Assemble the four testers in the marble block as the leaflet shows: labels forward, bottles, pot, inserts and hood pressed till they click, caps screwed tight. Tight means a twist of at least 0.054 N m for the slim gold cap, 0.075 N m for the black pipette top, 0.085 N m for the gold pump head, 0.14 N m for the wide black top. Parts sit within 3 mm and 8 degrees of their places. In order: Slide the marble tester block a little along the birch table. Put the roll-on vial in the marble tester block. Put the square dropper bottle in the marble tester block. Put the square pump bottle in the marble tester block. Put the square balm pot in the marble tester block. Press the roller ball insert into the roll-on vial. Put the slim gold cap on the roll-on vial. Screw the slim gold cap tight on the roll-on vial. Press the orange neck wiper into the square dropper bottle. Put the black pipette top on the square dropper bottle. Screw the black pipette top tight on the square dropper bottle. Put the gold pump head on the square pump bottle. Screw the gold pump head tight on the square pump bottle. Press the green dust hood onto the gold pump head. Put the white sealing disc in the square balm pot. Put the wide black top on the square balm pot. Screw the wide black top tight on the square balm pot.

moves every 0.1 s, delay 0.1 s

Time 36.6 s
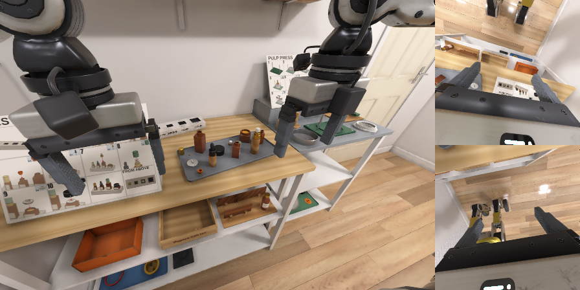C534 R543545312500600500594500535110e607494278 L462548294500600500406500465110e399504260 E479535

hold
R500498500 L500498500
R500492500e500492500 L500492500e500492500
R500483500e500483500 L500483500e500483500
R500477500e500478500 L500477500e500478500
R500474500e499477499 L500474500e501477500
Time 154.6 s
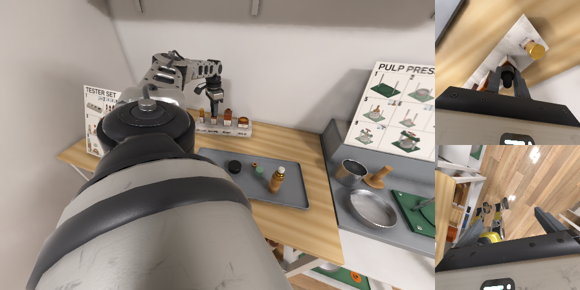C543 R584542189500600500537500407110e552492124 L497605421500600500471500596026e469535356 E568543

L500501500500557500500
L500500500500557500500
L500500500500557500500
L500501500500556500500
L500501500500556500500
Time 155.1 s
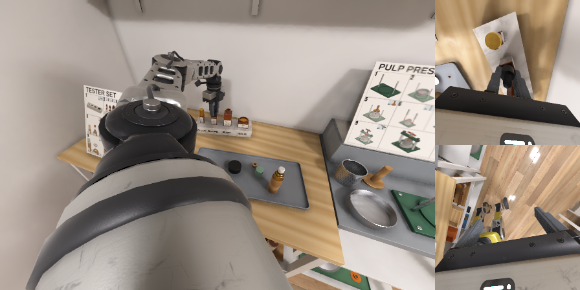C543 R584542189500600500537500407110e552492124 L497606421500600500571500570026e469536356 E568543

L500500500500557500500
L500500500500554500500
L500500500500547500500
L500500500500534500500
L500500500500516500500
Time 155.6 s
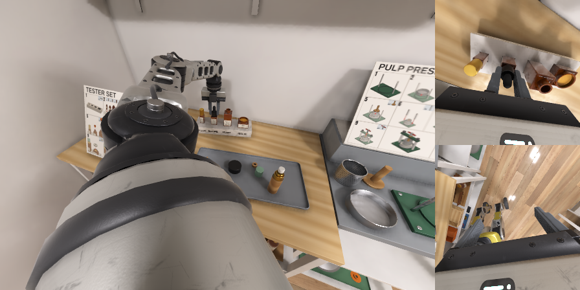C543 R584542189500600500537500407110e552492124 L497606421500600500598500481026e468536356 E568543

hold
hold
L500500500500500500511
hold
L500500500500497500500
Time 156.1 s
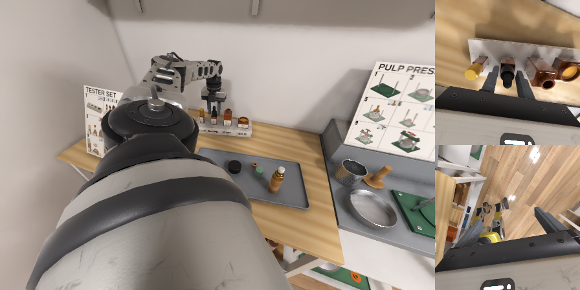C543 R584542189500600500537500407110e552491124 L497606421500600500596500473037e468536356 E568543

L500500500500484500500
L500500500500470500500
L500500500500459500500
L500500500500453501500
L500501500500451501500
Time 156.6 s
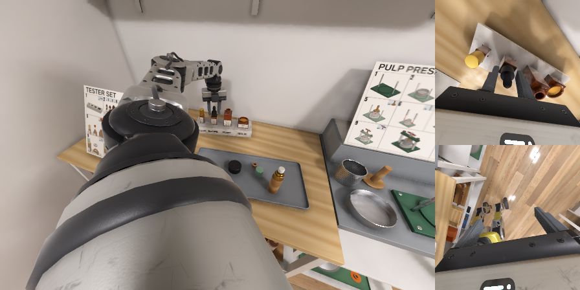C543 R584542189500600500537500407110e552491124 L497606421500600500597500523037e468536356 E568543

L500501500500451500500
L500500500500451500500
L500499500500452500500
L500500500500457500500
L500500499500464500500
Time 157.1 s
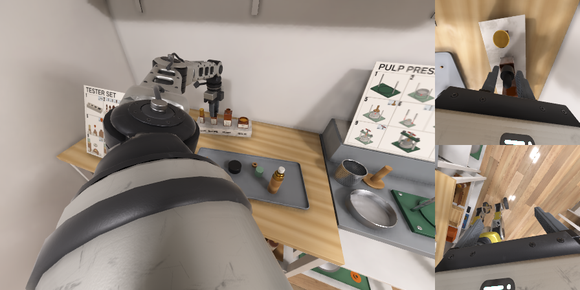C543 R584542189500600500537500407110e552491124 L497606421500600500541501591037e469537356 E568543

L500500499500478500500
L500500500
hold
hold
L500500500500500500463
hold
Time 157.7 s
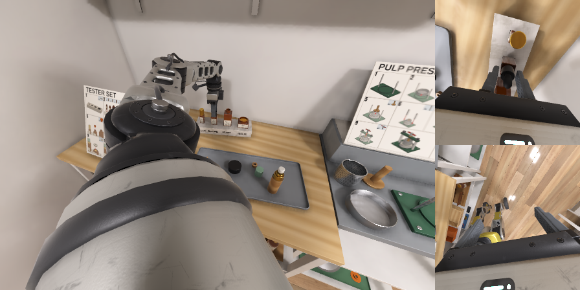C543 R584542189500600500537500407110e552491124 L497606421500600499515501599037e469537356 E568543

hold
hold
L500500500500503500500
L500500500500515500500
L500500500500529500500
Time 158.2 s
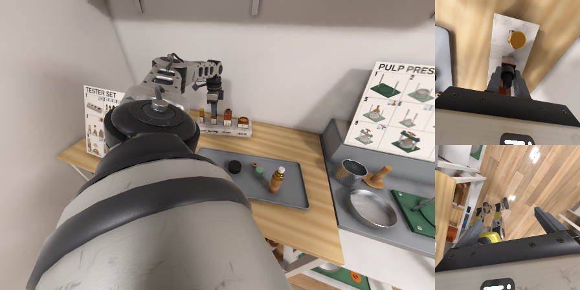C543 R584542189500600500537500407110e552491124 L497606421500600500516501599026e469537356 E568543

L500500500500540500500
L500500500500545500500
L500500500500547500500
L500500500500548500500e499497501
L500500500500548500500
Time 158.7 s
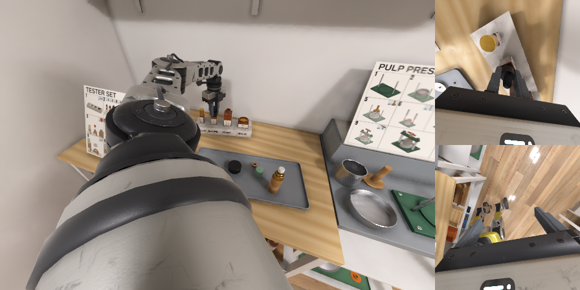C543 R584542189500600500537500407110e552491124 L497606421499600500578501562026e468537356 E568543

L500500500500547500500
L500500500499543500500
L500500500499537500500
L500500500500522500500
L500500500500508500500
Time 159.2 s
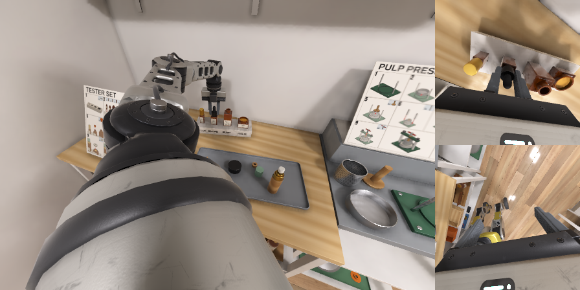C543 R584542189500600500537500407110e552491124 L497606421500600500599500486026e468537356 E568543

hold
hold
L500500500500501500523
hold
hold
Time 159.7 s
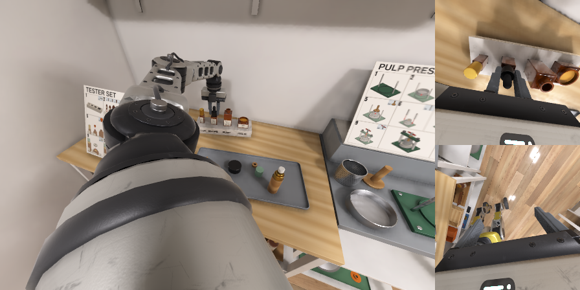C543 R584542189500600500537500407110e552491124 L497606421500600500598500480040e468537356 E568543

hold
L500498499
L500488497500497500500
L502477492500494500500
L506473478500490500500
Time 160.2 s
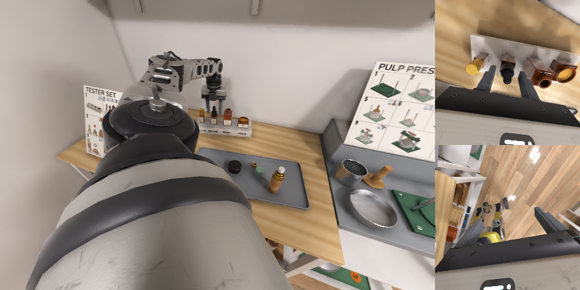C543 R584542189500600500537500407110e552491124 L497602420500600500598500483049e467536356 E568543

L509476464500488501500
L512484454500487500500
L514493449500486500500
L514498447499486500500e476496490
L515499447499486500500e482499491
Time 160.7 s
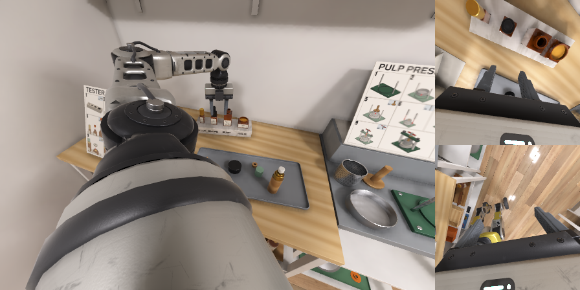C543 R584542189500600500537500407110e552491124 L503593397499600501600501506049e450530350 E568543

L517499448499486500500
L519500449499486500500
L523500450499486500500
L525500451499486500500
L528499453499487500500
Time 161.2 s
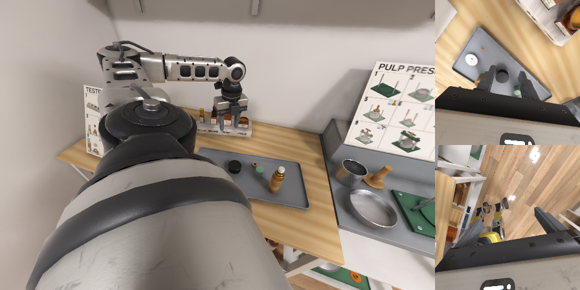C543 R584542189500600500537500407110e552491124 L514592369499600501595500532049e445529348 E568543

L531499455499487500500
L534499457499486500500
L536499458499486500500
L537499460499486500500
L538499461500486500500e545508512
